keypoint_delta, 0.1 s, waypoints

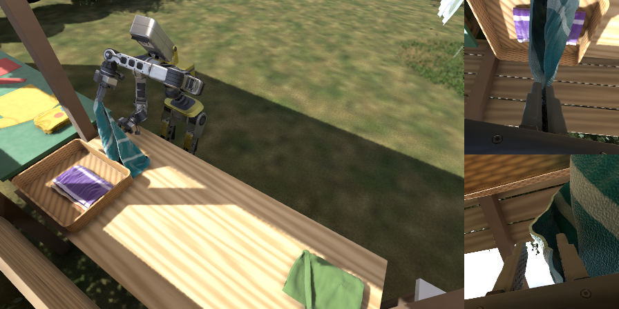R -627 965 954, -57 5 -82, 82 0 -57, 37. L -595 697 928, -39 76 -51, 75 -6 -66, 3. Base. Camera 1936, 4 75 66, 100 -6 0

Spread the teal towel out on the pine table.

R500500498504500497495500503 L501500499503499498497500505 B500500500
